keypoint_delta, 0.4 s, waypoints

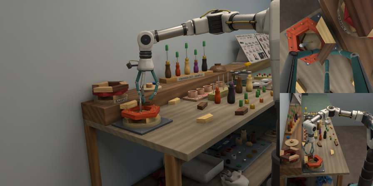R 6 300 1202, -7 100 3, 27 -1 96, 43, tips 0 -35 199, 21 14 199, -19 14 198. Base. Camera 403, -2 22 98, 100 7 0

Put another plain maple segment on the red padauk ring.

R615491465530500476473499512t500498501i511505501m489504500 B500500500
